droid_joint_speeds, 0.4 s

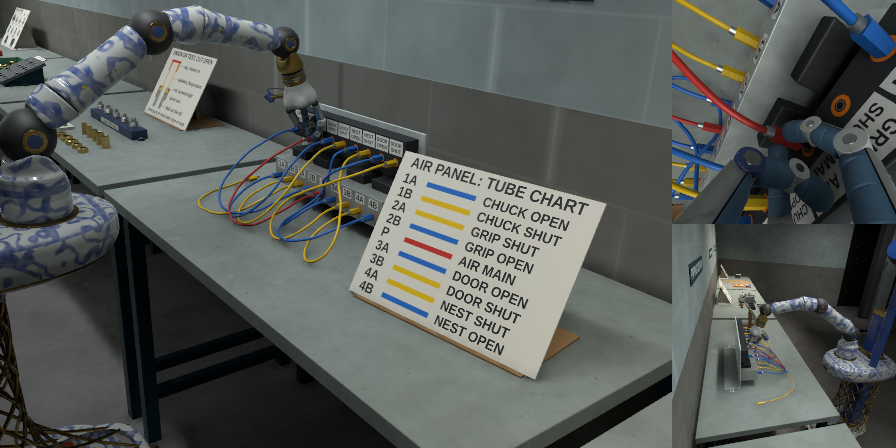R joints -2 49 -8 54 7 60 -2, 738 -23 193, 31 -2 -95, 95 -4 31, 17, tips 0 27 101, 11 1 143, -11 0 142. Torso joints 563. Base. Camera -236 -1452 609, 56 75 -36, 81 -59 2

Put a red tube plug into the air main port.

[0.04, -0.03, 0.05, 0.06, 0.02, -0.09, -0.15, 0.99, 0.000, 0.000, 0.000, 0.000, 0.000, 0.000, 0.000, 0.000, 0.000, 0.000, 0.000, 0.000, 0.000]
